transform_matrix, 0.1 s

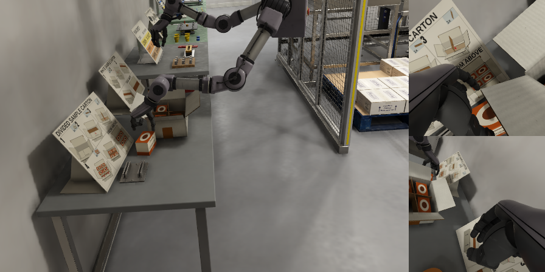R 708 -75 340, 4 11 -99, 48 87 12, 18, tips 15 30 124, 22 63 126, 5 63 125, -11 40 66, -27 38 59. L 588 528 112, 0 0 -100, -98 -18 0, 50, tips 15 -2 124, 24 -91 126, 5 -43 74, -11 -40 66, -27 -38 59. Base. Camera -112 1864 814, 26 -85 -46, -96 -26 -7
right matrix: -0.877 0.478 0.044 0.708 0.479 0.871 0.109 -0.075 0.014 0.117 -0.993 0.340; gripper: 0.018; thumb: 0.015 0.030 0.124; index: 0.022 0.063 0.126; middle: 0.005 0.063 0.125; ring: -0.011 0.040 0.066; little: -0.027 0.038 0.059
left matrix: 0.179 -0.984 -0.003 0.588 -0.984 -0.179 -0.001 0.528 0.001 0.003 -1.000 0.112; gripper: 0.050; thumb: 0.015 -0.002 0.124; index: 0.024 -0.091 0.126; middle: 0.005 -0.043 0.074; ring: -0.011 -0.040 0.066; little: -0.027 -0.038 0.059
base: 0.000 0.000 0.000

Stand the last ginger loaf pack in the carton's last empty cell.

right index: 0.022 0.063 0.125; middle: 0.005 0.064 0.125; ring: -0.012 0.040 0.065
left matrix: 0.188 -0.982 -0.003 0.587 -0.982 -0.188 -0.001 0.528 0.001 0.003 -1.000 0.085; gripper: 0.051; index: 0.025 -0.091 0.126
